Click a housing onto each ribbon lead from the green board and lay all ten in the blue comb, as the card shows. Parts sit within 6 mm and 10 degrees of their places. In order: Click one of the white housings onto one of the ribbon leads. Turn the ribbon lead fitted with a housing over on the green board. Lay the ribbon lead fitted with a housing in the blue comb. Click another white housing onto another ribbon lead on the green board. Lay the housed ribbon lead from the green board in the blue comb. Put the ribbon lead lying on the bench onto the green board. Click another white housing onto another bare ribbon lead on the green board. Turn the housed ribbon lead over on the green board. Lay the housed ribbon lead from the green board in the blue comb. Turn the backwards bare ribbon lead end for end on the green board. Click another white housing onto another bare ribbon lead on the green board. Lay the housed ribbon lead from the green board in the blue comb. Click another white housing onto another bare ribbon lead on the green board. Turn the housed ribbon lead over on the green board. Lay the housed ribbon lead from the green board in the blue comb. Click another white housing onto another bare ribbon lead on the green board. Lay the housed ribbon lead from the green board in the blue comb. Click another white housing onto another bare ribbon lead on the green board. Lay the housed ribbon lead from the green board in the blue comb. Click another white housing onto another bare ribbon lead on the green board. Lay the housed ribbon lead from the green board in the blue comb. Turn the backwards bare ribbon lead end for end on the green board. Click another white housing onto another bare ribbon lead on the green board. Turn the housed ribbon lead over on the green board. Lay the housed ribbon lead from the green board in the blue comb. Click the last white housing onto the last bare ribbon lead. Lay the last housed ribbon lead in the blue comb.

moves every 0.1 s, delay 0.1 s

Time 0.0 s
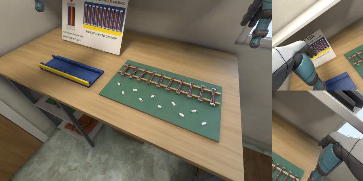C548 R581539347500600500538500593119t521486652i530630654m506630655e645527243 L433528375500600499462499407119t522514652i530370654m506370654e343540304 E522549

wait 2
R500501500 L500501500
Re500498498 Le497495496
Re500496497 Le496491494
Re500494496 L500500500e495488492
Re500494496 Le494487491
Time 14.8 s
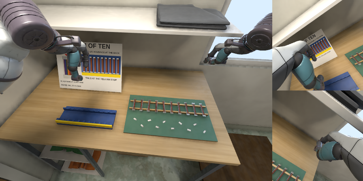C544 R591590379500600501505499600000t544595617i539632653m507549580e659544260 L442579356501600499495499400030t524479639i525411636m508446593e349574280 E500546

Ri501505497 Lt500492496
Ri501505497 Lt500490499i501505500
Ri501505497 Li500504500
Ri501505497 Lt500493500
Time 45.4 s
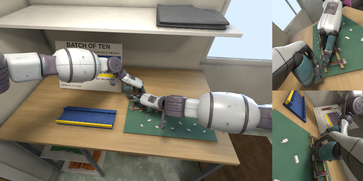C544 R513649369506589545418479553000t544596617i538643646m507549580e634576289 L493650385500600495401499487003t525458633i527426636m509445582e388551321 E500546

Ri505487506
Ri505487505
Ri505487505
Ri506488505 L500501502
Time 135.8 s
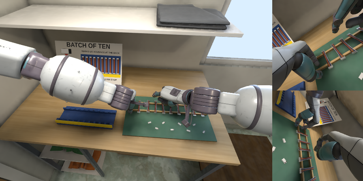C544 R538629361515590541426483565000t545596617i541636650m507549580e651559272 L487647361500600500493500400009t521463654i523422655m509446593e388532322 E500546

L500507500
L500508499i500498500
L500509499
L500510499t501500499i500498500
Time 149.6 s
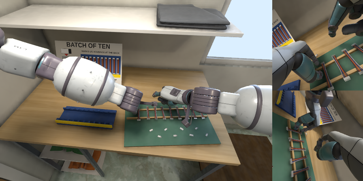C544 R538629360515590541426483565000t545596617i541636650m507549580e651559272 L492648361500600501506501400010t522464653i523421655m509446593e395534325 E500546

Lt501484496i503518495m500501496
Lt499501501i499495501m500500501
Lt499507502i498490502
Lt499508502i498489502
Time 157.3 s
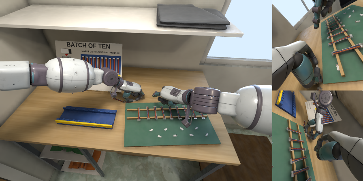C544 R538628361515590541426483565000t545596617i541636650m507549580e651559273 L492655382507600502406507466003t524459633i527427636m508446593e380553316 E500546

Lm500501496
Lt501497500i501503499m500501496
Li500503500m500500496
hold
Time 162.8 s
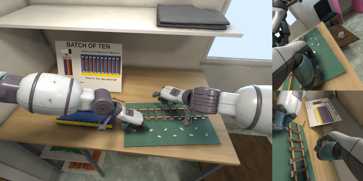C544 R538629361515590541426483565000t545596617i541636650m507549580e651559272 L494653331507600500400507493009t524463633i526420636m509446593e366548307 E500546

L500497501e501494502
L500493500
L500489499
L500486499
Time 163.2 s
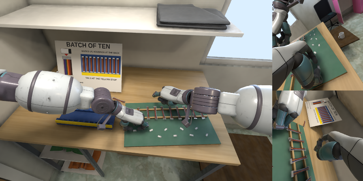C544 R538629360515590541426483565000t545596617i541636650m507549580e651559272 L494650331507600500400507493009t524463633i526420636m509446593e366545307 E500546

L500484500
L500487500
L500493500
hold
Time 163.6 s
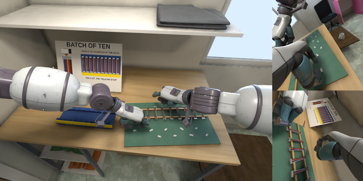C544 R538629360515590541426483565000t545596617i541636650m507549580e651559272 L494645331507600500400507493009t524463633i526420636m509446593e365543306 E500546

hold
hold
L498500503t501497500i501504500
L496501506500499500500t501495500i501506500
L493503512500497501500
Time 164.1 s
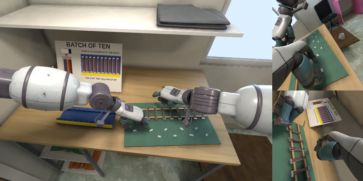C544 R538629360515590541426483565000t545596617i541636650m507549580e651559272 L493645332507600500401507493005t524460633i527423636m509446593e365543306 E500546

L491505516500495501500t500497500i500506500
L489507519501494500500t500498500i501506500e497501497
L489510518501494500500t500498500i501506500e497502497
L490512517500494500500t500497500i501506500e500504499
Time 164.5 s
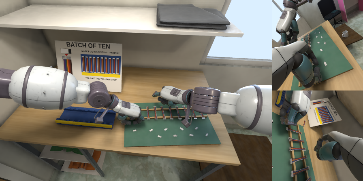C544 R538629360515590541426483565000t545596617i541636650m507549580e651559272 L489648339507600501401507485000t524457634i528431636m509446593e363544305 E500546

L492514514500494500500t499496500
L495512509501495500500t500496500
L498509504501497500500t500495499i500501499
Lt500495499
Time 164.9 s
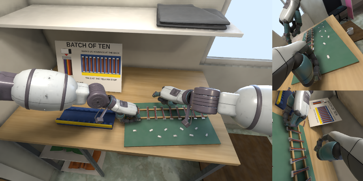C544 R538629360515590541426483565000t545596617i541636650m507549580e651559272 L486653343506600502402507479000t524453634i528434636m509446593e363546304 E500546

Lt500499499i500502499
Lt501498498i501504498m500500498
Lt501496497i501506497m500501496
Lt501494497i501507497
Li501506497m500500496
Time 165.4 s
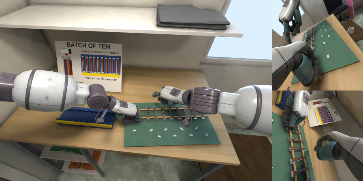C544 R538629360515590541426483565000t545596617i541636650m507549580e651559272 L486653343506600502403507479000t524451632i528436635m509446590e363547305 E500546

L500500501m500500496
L500500505t501494497m500500496
L500500509t501495498i501504498m500500496
L501500512500501500500t500499500i500500499m500500496
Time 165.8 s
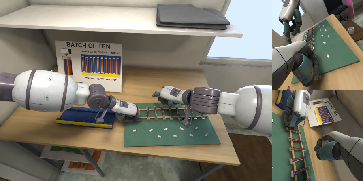C544 R538629361515590541426483565000t545596617i541636650m507549580e651559272 L486653344506600502403507479000t524451633i528436635m509447585e364547305 E500546

L501501514500502500500m500499497
L502501515500503500500t500500499m500499500e508499507
L502501515500503500500m500499502
L503500515500503500500
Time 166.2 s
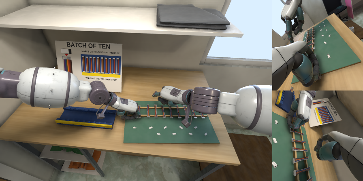C544 R538629360515590541426483565000t545596617i541636650m507549580e651559272 L487653349507600502402507482000t524452633i528435635m509446582e367547307 E500546

L503500514499503500500m500500502
L502500515500503500500
L502500515500503500500
L502500515500503501500e508504505
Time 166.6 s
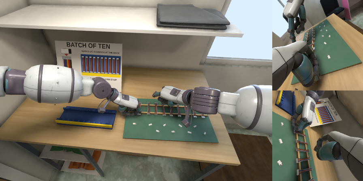C544 R538629360515590541426483565000t545596617i541636650m507549580e651559272 L488653355507600502401507486000t524453632i528436634m509445585e369550308 E500546

L503500514500503500500e509504506
L503500514500503500500
L502502513500503500500
L501501509
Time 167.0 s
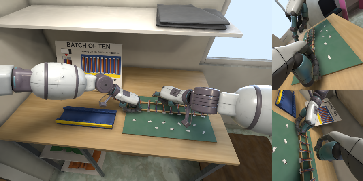C544 R538629361515590541426483565000t545596617i541636650m507549580e651559273 L489653361507600501401507491000t524453632i528436634m509445585e371552310 E500546

hold
hold
L499499497m500500501
L499496494
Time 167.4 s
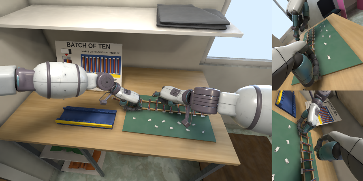C544 R538629361515590541426483565000t545596617i541636650m507549580e651559272 L489653362507600501401507492000t524453632i528436634m509445585e372553310 E500546

L499486490t500498500i500501500
L498478488
L498483491
hold
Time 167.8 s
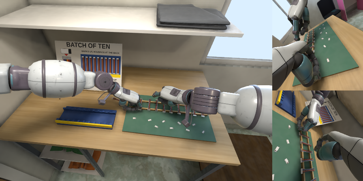C544 R538629361515590541426483565000t545596617i541636650m507549580e651559272 L488647358507600502401507492000t524452633i528435635m509446585e368548308 E500546

L500501499
hold
R501500501 L501498500e502495502
R507500501500499500500 L503492498500498500500t501502500i500497500m500500502
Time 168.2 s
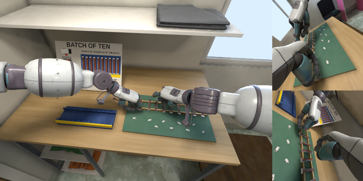C544 R538629360515590541426483565000t545596617i541636650m507549580e651559272 L488646358507600501401507492000t524452633i528435635m509446585e369548309 E500546

R516500502500497500500 L509484494500496500500t501507501i499490501m500500503
R529501504500495500500 L523481485500494500500t500510500i498487500m500498504
R538502507500494501500 L536482476500492500500i498489500m500500506e519468516
R535502507500495501500 L542496473500490500500t500505500e527476520
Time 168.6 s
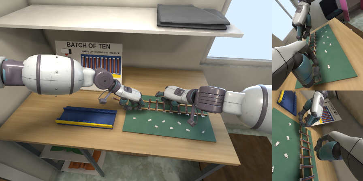C544 R546629362513590542422483561000t545596617i541636650m507549580e656555265 L495640354507600501401507486005t524460633i527424635m509445589e373539312 E500546

R525501505500496501500 L540513475500490500500m500500502e525502517
R514501503 L530525480499492500500m500500501e517527510
L515525490500494499500e507533503
L504518498500496499500e500524498
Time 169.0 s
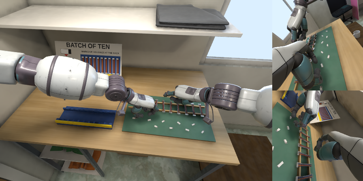C544 R555630364510590543420482557000t545596617i541636650m507549580e658552260 L509645345506600501404506474010t524463633i526420635m509445593e380544317 E500546

Le498513498
hold
hold
L500501500
